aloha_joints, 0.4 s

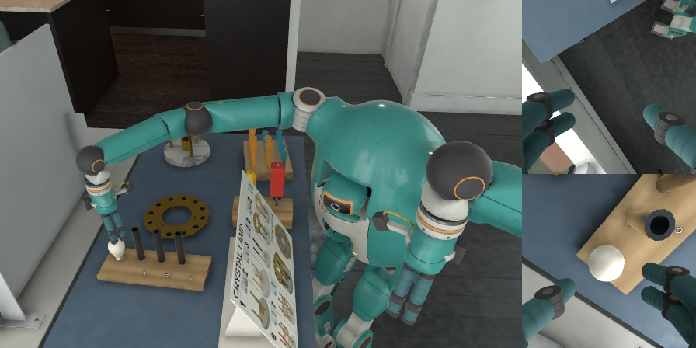R joints 95 51 -73 40 93 -89 -81, 641 -361 130, -1 0 -100, 1 100 0, 58, tips 0 -38 146, 12 36 146, -12 36 146. L joints 127 92 -76 97 -63 115 -125, 399 356 413, 1 0 -100, -96 -28 -1, 60, tips 0 39 145, 12 -38 146, -12 -38 146. Torso joints 456. Base. Camera 829 515 933, -50 -62 -60, -79 62 2
[2.216, 1.603, -1.324, 1.690, -1.095, 2.005, -2.176, 0.48, 0.000, 0.039, 0.145, 0.012, -0.038, 0.146, -0.012, -0.038, 0.146, 1.660, 0.896, -1.280, 0.696, 1.617, -1.557, -1.406, 0.46, 0.000, -0.038, 0.146, 0.012, 0.036, 0.146, -0.012, 0.036, 0.146, 0.456, 0.000, 0.000, 0.000]

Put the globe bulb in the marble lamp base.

[2.215, 1.602, -1.325, 1.689, -1.094, 2.004, -2.176, 0.48, 0.000, 0.039, 0.145, 0.012, -0.038, 0.146, -0.012, -0.038, 0.146, 1.650, 0.890, -1.279, 0.695, 1.610, -1.542, -1.405, 0.46, 0.000, -0.038, 0.146, 0.012, 0.037, 0.146, -0.012, 0.037, 0.146, 0.456, 0.000, 0.000, 0.000]
